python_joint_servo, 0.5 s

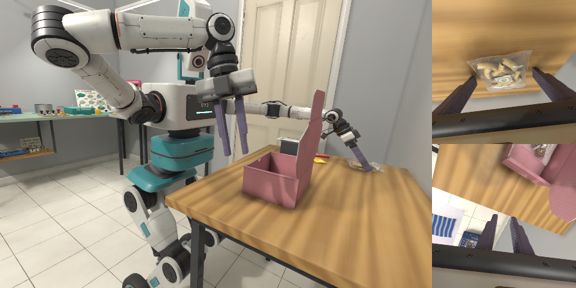R joints 138 54 -113 111 -71 87 -56, 446 -253 971, 26 0 -97, 91 33 24, 29. L joints 85 50 -84 58 -105 54 -161, 722 458 818, 61 7 -79, -12 99 0, 128. Torso joints 211. Base. Camera 663 -648 1090, -55 80 -24, 81 58 5
right.servo_j([2.408, 0.942, -1.974, 1.941, -1.239, 1.526, -0.982])
right.gripper.move(0.029)
left.servo_j([1.492, 0.867, -1.467, 1.019, -1.838, 0.949, -2.803])
left.gripper.move(0.128)
torso.move(0.211)
base.move(0.000, 0.000, 0.000)

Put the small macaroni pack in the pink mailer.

left.servo_j([1.492, 0.867, -1.467, 1.021, -1.840, 0.948, -2.799])
left.gripper.move(0.121)
